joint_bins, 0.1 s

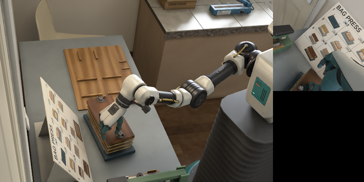R joints 76 -9 50 -2 -82 -3, 750 -128 138, 0 0 -100, 99 17 0, 26, tips 18 21 124, 15 79 125, 6 44 74, -10 40 66, -21 39 59. Torso joints 242. Base. Camera 1247 706 1251, -43 -61 -67, -87 48 12

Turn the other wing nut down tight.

124 126 137 126 123 128 82 127 127 128 128 128 128 128 128 128 128 128 128 128 128 128 128 128 128 128
